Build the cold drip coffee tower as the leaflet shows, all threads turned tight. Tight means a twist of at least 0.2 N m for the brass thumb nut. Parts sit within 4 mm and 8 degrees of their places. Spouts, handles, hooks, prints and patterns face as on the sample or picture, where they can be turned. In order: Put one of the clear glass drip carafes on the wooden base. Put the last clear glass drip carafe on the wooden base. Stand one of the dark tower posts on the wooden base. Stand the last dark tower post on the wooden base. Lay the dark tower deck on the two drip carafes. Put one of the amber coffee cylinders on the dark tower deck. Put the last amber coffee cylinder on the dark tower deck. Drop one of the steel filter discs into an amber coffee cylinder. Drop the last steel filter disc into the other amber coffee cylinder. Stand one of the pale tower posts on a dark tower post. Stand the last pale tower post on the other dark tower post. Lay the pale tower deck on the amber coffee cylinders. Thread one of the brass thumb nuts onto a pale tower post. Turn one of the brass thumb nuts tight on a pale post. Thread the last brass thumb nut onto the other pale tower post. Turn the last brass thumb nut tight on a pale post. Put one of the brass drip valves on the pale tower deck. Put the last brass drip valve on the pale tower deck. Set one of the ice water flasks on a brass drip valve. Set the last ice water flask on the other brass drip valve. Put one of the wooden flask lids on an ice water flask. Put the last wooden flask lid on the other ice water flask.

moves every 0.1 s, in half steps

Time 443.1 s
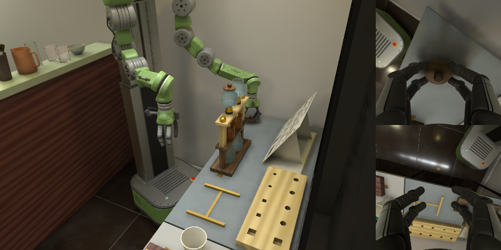C530 R474660496500600500524500597053t518465646i518535646m482535646r482465646e438604564 L591719633501600500600499502039t519527646i518473646m482472646r482528646e524622649

L492434482
L487424464
L483416450500502502500
L483410444
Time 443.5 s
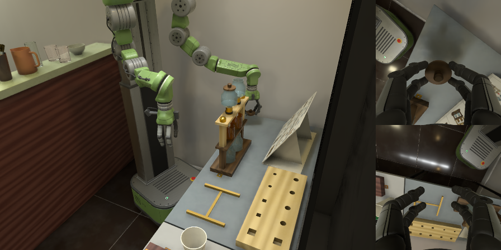C530 R474660496500600500524500597053t518465646i518535646m482535646r482465646e438604564 L588702624501600500600499501039t519527646i518472646m482472646r482528646e518620649

L481410442
L481410442
L481410442
L482410440
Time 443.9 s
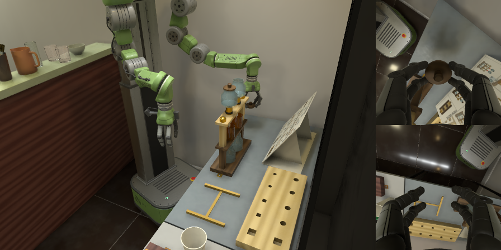C530 R474660496500600500524500597053t518465646i518535646m482535646r482465646e438604563 L585683611501600500600499501039t519527646i518473646m482472646r482528646e515615647

L482412440
L481410442
L481410442
L481410442
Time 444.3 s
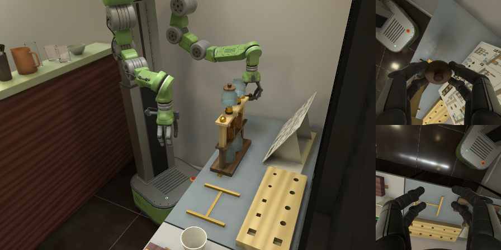C530 R474660496500600500524500597053t518465646i518535646m482535646r482465646e438604564 L581663598501600500600499501039t519527646i518473646m482472646r482528646e516609643

L481410442
L481412444
L481410444
L481410444
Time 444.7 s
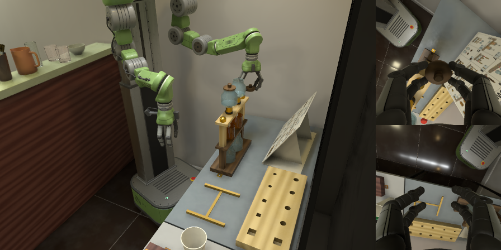C530 R474660496500600500524500597053t518465646i518535646m482535646r482465646e438604564 L577646587501600500600499501039t519527646i518473646m482472646r482528646e519601636

L481410442500502500500
L481410442
L479412441
L480418437
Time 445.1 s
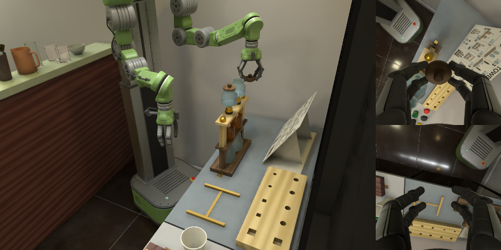C530 R474660496500600500524500597053t518465646i518535646m482535646r482465646e438604564 L573625572501600500600499500039t519527646i518473646m482472646r482528646e523588628

L476430425
L474444419
Re502502498 L476460423e509460446
L478474433
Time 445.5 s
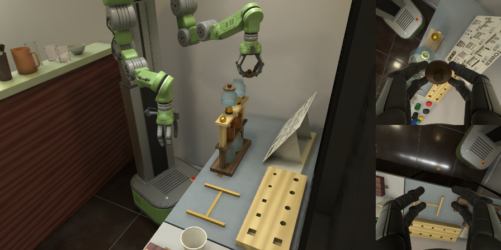C530 R474660496500600500524500597053t518465646i518535646m482535646r482465646e438604564 L568614555500600500600500500039t519527646i518473646m482472646r482528646e525577616

L483484456
L491490476
L496494492
hold
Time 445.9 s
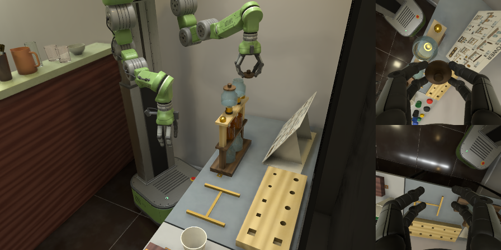C530 R474660496500600500524500597053t518465646i518535646m482535646r482465646e438604564 L566613550500600500600500500039t519527646i518473646m482472646r482528646e526575611

hold
hold
hold
Li501515496m501516496
L500500504
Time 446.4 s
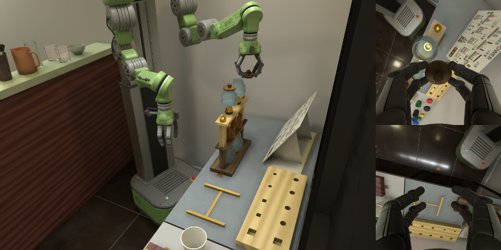C530 R474660496500600500524500597053t518465646i518535646m482535646r482465646e438604564 L566613550500600500600500500039t519527646i518472646m482472646r482528646e526575611

hold
hold
hold
B496499501
B484496503
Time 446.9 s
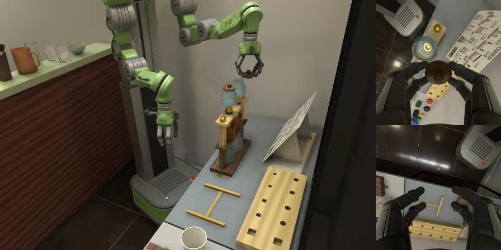C530 R474660496500600500524500597053t518465646i518535646m482535646r482465646e437604564 L566613550500600500600500500039t519527646i518472646m482472646r482528646e525575612

B472492504
B467491505
B474493504
B487497502
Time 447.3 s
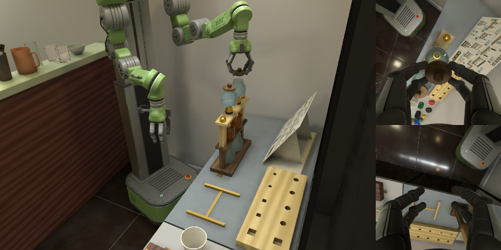C530 R466660502500600500523500597053t518465646i518535646m482535646r482465646e427604571 L557613558501600500600499502039t519527646i518472646m482472646r482528646e515575620

hold
hold
Li501515496m501516496r501482494
hold
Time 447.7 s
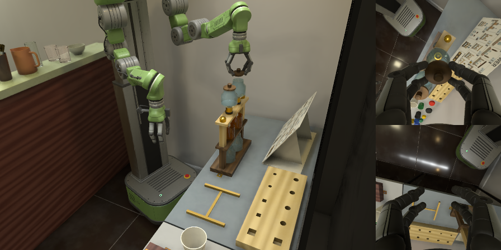C530 R466661502500600500522500597053t518465646i518535646m482535646r482465646e428604570 L557614558500600500600500502039t519527646i518472646m482472646r482528646e515575619

hold
hold
hold
hold
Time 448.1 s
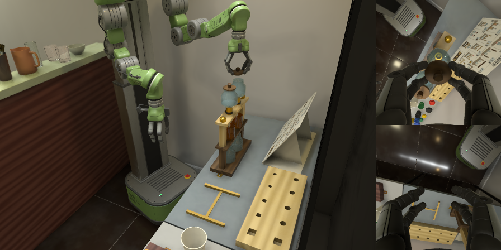C530 R464660503500600500522500597053t518465646i518535646m482535646r482465646e427604571 L556612559501600499600499502039t519527646i518472646m482472646r482528646e514575620

hold
R506502498 L512516494i501516496m501516496r501483495
L510524496500500502500e506506494
L502522500500500502500e504506496
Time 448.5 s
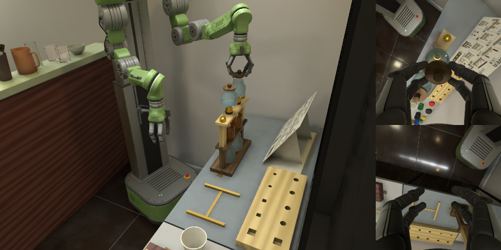C530 R465660503500600500522500597053t518465646i518535646m482535646r482465646e427604570 L557616558500600500600500502039t519527646i518472646m482472646r482528646e515576619

L496514504e502506498
L496508506
L498500504
hold
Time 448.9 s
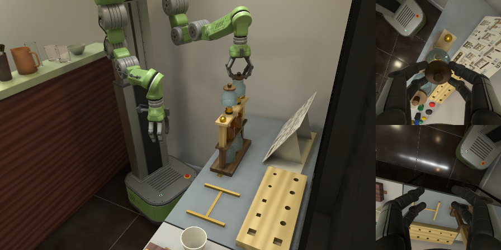C530 R465660503500600500523500597053t518465646i518535646m482535646r482465646e427604571 L557618558500600500600500502039t519527646i518472646m482472646r482528646e515577619

hold
hold
hold
L496500508i501516496m501516496r501483495
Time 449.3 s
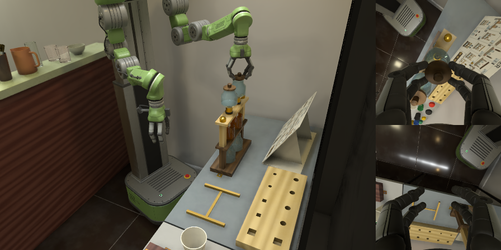C530 R465660503500600500522500597053t518465646i518535646m482535646r482465646e427604571 L557618558499600500600501502039t519527646i518472646m482472646r482528646e515577619

L494502512
Li501516496m501516496r501483495
Li501516496m501516497r501483495
Li501516496m501516497r501483495
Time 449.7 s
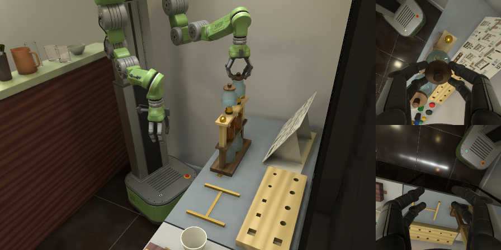C530 R465660503500600500523500597053t518465646i518535646m482535646r482465646e427604571 L556619559500600500600500502039t519527646i518472646m482471646r482528646e515578620

Lt499489497i501516496m501516496r501483495
Li501516496m501517496r501483495
L498500504i501516496m501517496r501483495
L496502504i501516496m501517496r501483495
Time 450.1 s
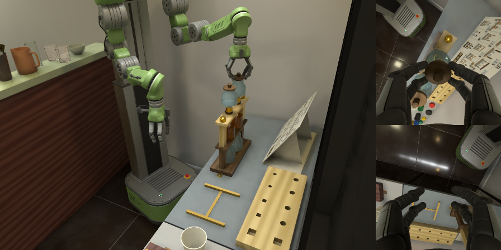C530 R465660503500600500522500597053t518465646i518535646m482535646r482465646e427604571 L557619559500600500600500502039t519527646i518472647m482471647r482528646e515578620

L498504502i501516496m501517496r501483495
L500506502i501516496m501517496r501483495
L500508502i501516496m501517496r501483495
L498508502i501516496m501517496r501483495
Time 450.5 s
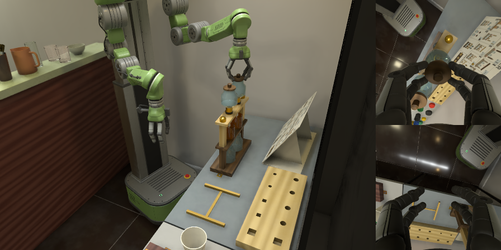C530 R465660503500600500523500597053t518465646i518535646m482535646r482465646e427604571 L557620559500600500600500502039t519527646i518472647m482471647r482528646e515579620

L498508502i501516496m501517496r501483495
L498506504i501516496m501517496r501483495
Li501516496m501517496r501483495
Li501516496m501517496r501483495
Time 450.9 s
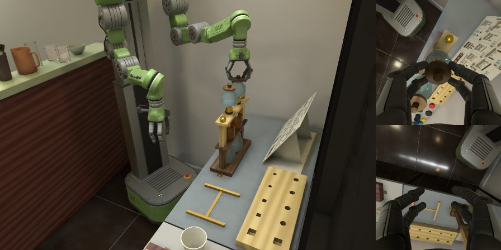C530 R465660503500600500522500597053t518465646i518535646m482535646r482465646e427604571 L556622559500600500600500502039t519527646i518472647m482471647r482528646e514580620

L500502502i501516496m501517496r501483495
Li501516496m501517496r501483495
Li501516496m501517496r501483495
Lt499492498i501512497m501513497r501487497
L500500504t500497499i500504499m500504499r500496499
L498498504t500501500i500499500m500499500r500501500
Lt500501500i500499500m500499500r500501500
